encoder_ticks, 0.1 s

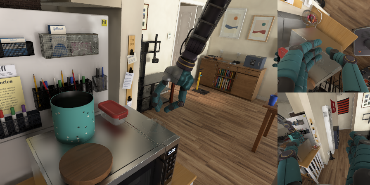R joints 20 19 -5 126 77 73 -50, 607 -95 660, 38 92 -7, 90 -38 -19, 202, tips 0 -119 232, 37 116 235, 0 116 235, -37 116 235. L joints 40 6 2 132 -63 29 92, 393 596 399, 7 29 -96, -23 -93 -30, 15, tips 0 23 232, 37 -20 234, 0 -20 235, -37 -20 235. Torso joints 369. Camera -453 718 825, 92 2 -39, 5 -100 7
2274,2266,1993,3483,2929,2881,1476,202,0,-119,232,37,116,235,0,116,235,-37,116,235,2501,2118,2075,3550,1326,2375,3092,15,0,23,232,37,-20,234,0,-20,235,-37,-20,235,369

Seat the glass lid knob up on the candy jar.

2274,2266,1993,3483,2929,2881,1475,202,0,-119,232,37,116,235,0,116,235,-37,116,235,2506,2090,2078,3549,1375,2390,3040,29,0,32,232,37,-29,234,0,-29,235,-37,-29,235,369
